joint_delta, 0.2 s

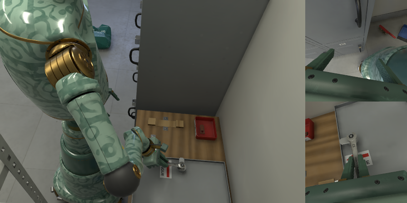R joints 32 62 -94 115 12 -78 -44, 328 -335 927, 60 -22 -77, -34 -94 0, 12. L joints -20 5 -12 56 -78 7 -133, 187 192 688, 54 -22 -81, -62 -76 -21, 110. Torso joints 532. Base. Camera 68 -761 1888, 23 60 -76, 96 -26 9

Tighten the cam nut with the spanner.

R489470527494552433539488 L500500499500500499501500 B500500500
